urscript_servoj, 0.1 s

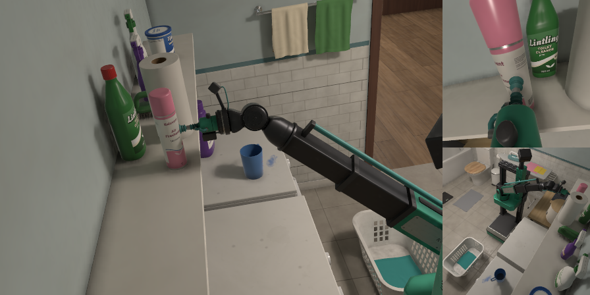R joints -72 127 153 161 29 -41 158, 241 795 1553, -1 100 0, 100 1 0, 40. Torso joints 571. Camera -701 678 2101, 83 2 -55, -8 -99 -15
servoj([-1.2608, 2.2221, 0.153, 0.161, 0.4976, -0.7101, 2.7534])
rq_move(0)
set_torso([0.571])

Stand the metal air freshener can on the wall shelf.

servoj([-1.2568, 2.2303, 0.149, 0.157, 0.4991, -0.7188, 2.7550])
